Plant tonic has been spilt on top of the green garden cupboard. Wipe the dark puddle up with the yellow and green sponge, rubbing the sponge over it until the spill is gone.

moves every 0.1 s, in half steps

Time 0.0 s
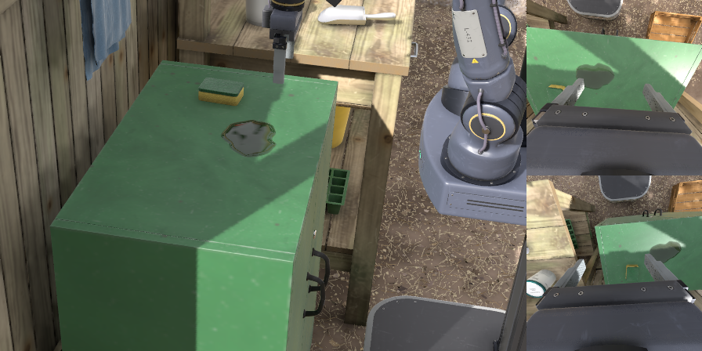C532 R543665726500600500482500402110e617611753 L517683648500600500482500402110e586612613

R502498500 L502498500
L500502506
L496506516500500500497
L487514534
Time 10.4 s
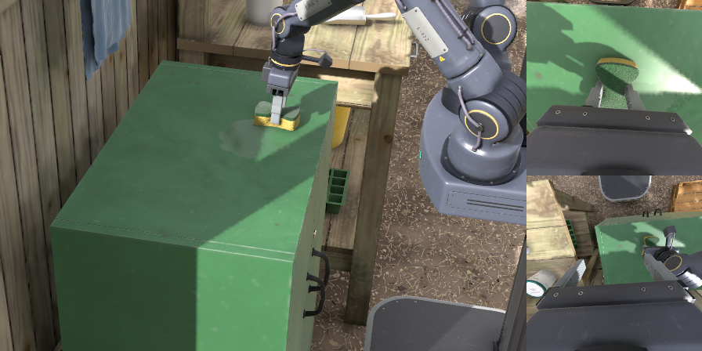C532 R544665726500600500482500402110e617610753 L517733689493600501477499403039e564626643

L504500502
L500492506
L492482512
L472472526
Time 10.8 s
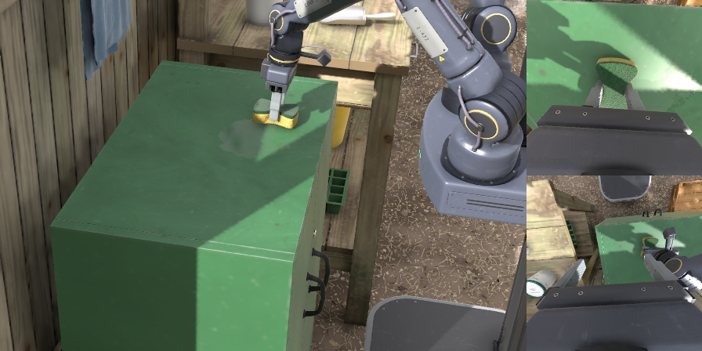C532 R543665726500600500482500402110e617611753 L516730690493600501477500403039e564626643

L453468539
L435478555
L421490567
L415498571
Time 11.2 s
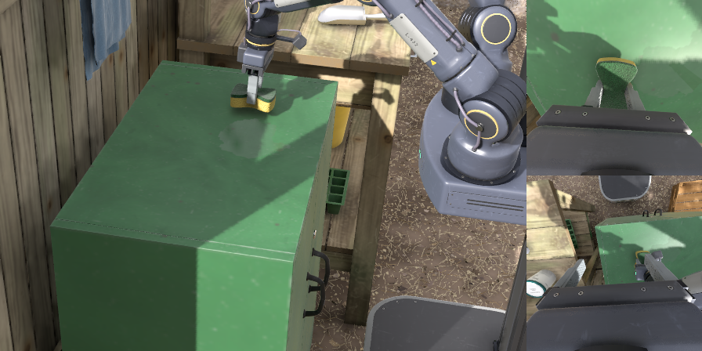C532 R543665726500600500482500402110e617610753 L504727701494600501477500403039e558634650

L417500569
L425508563
L437516551
L459518533
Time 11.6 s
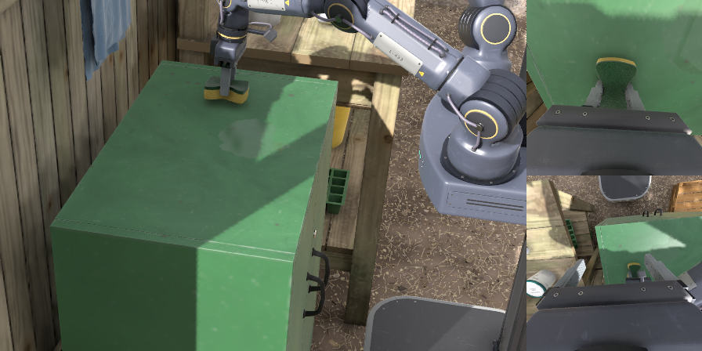C532 R543665726500600500482500402110e617610753 L488729713494600501477500403039e551653663

L480514514
L492508506
L496506502
hold
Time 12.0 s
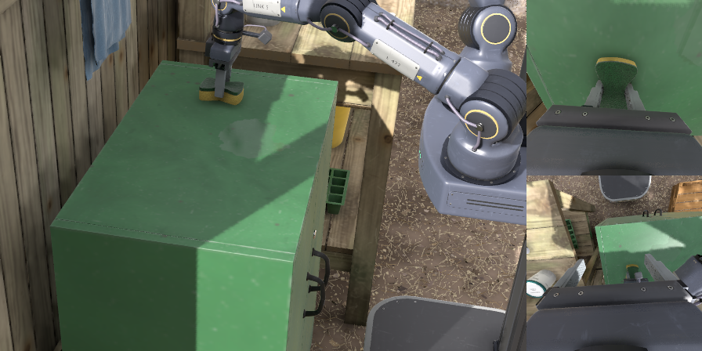C532 R544665726500600500482500402110e617610753 L485731716494600501477500403039e549660666

hold
hold
L502500498500500500540
L502500498500500500540
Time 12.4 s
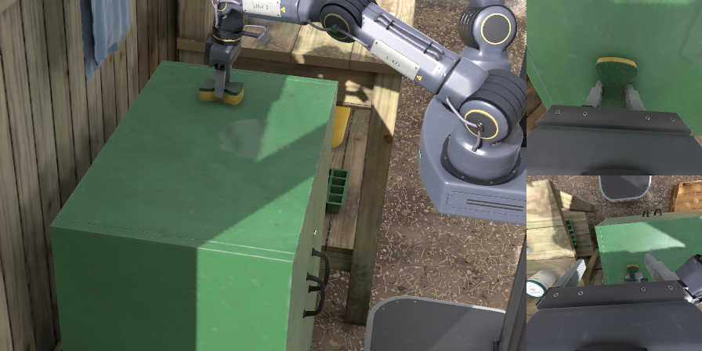C532 R544665726500600500482500402110e617610753 L485732716494600501477500403039e549660667

L502500498500500502540
L502498498500500502540
L502498498500500500540
L502498498502500500532
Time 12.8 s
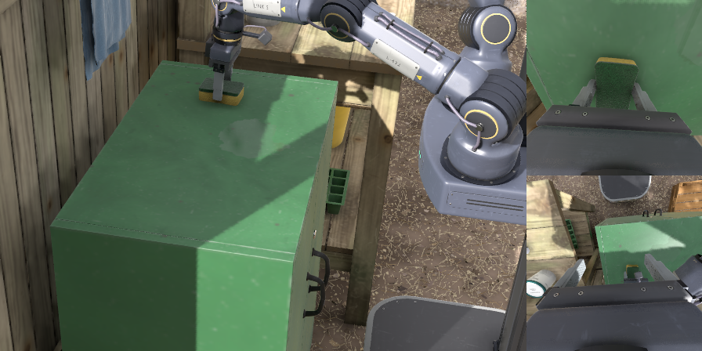C532 R543665726500600500482500402110e617610753 L485732716493600501477500403073e549660667

L502498498
hold
L502494500
L502486498
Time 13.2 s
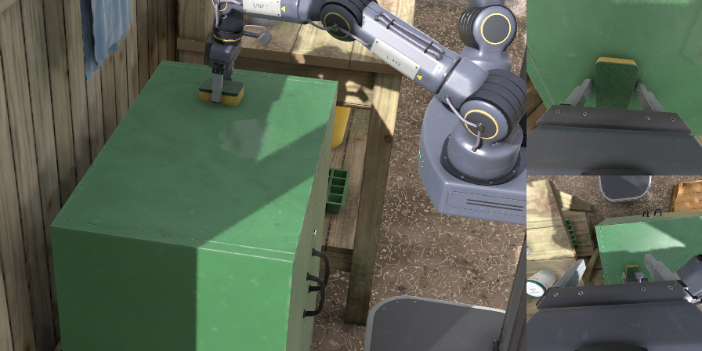C532 R543665726500600500482500402110e617610753 L485731716493600502477500403084e549659666

L504470498
L506450498
L508430498
L508414498
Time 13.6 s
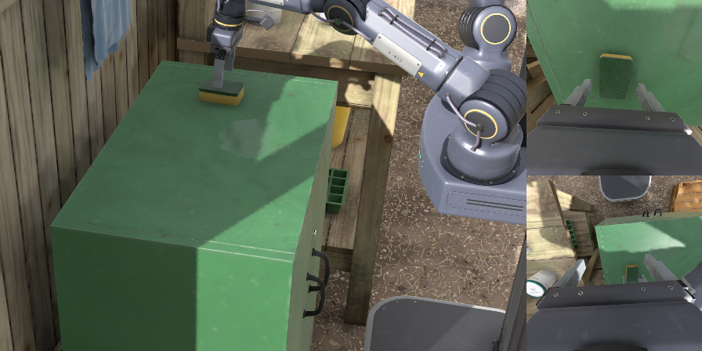C532 R544665726500600500482500402110e617610753 L486720716493600502477500403084e551656666

L508412496
L508422496
L508440496
L506458498
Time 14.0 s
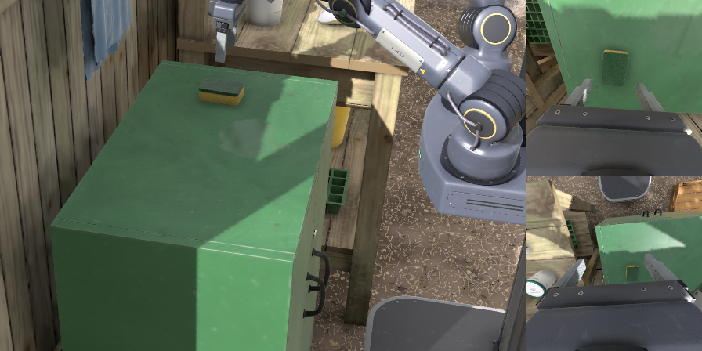C532 R544665726500600500482500402110e617610753 L487705715493600502477500403084e553652666

L504478498
hold
hold
hold
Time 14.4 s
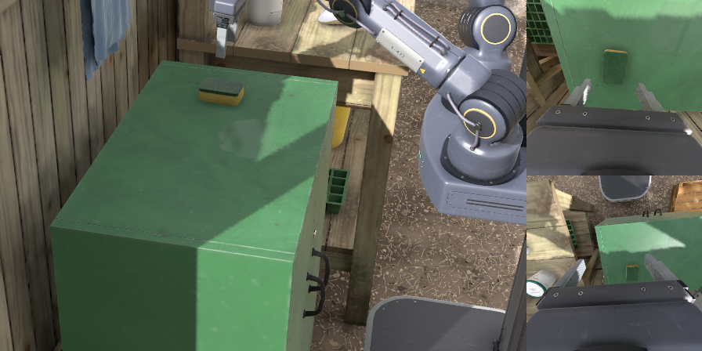C532 R543665726500600500482500402110e617610753 L487704715493600502477500403084e553652667

hold
hold
hold
hold
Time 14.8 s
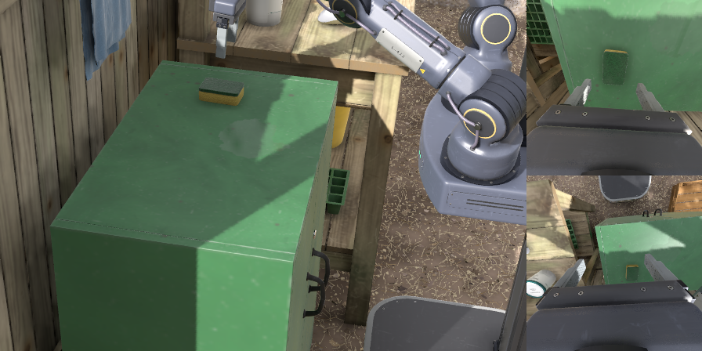C532 R544665726500600500482500402110e617610753 L487704715493600502477500403084e553652667

hold
L504498496
hold
hold
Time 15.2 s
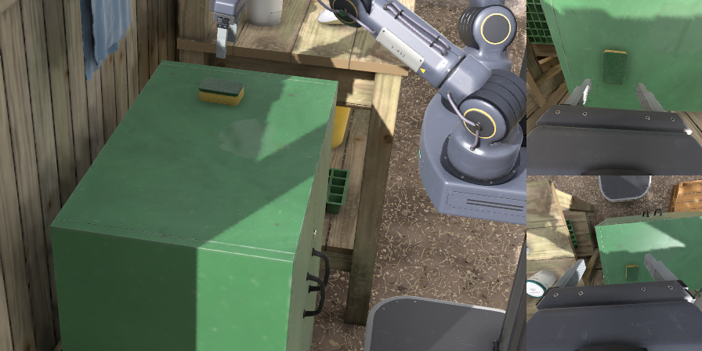C532 R544665726500600500482500402110e617610753 L487704715493600502477500403084e553652666

hold
hold
hold
hold
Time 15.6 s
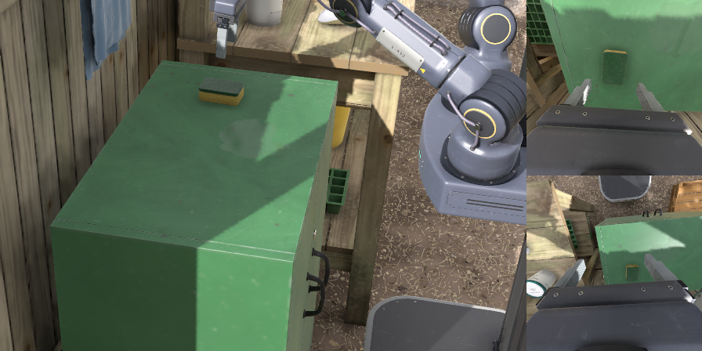C532 R544665726500600500482500402110e617610753 L487704715493600502477500403084e553652666

L502500498
hold
hold
